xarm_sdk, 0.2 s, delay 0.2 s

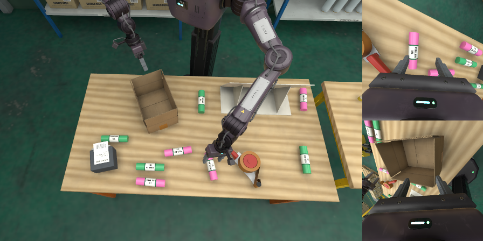R 394 -112 279, 16 38 -91, -56 -72 -41, 70. L 615 418 133, 32 -6 -94, 63 -73 26, 70. Base. Camera 898 418 1153, -35 -21 -91, -51 86 -1
right.set_servo_cartesian([394.1, -111.9, 279.1, -155.9, 5.6, -35.5])
right.set_gripper_position(537)
left.set_servo_cartesian([614.9, 417.9, 132.7, 164.6, -11.6, 44.1])
left.set_gripper_position(541)
base.move(0.0, 0.0, 0.0)

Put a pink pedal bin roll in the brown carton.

right.set_servo_cartesian([394.3, -112.1, 279.2, -155.9, 5.7, -35.5])
left.set_servo_cartesian([613.4, 425.4, 84.0, 164.6, -11.7, 44.1])
left.set_gripper_position(518)
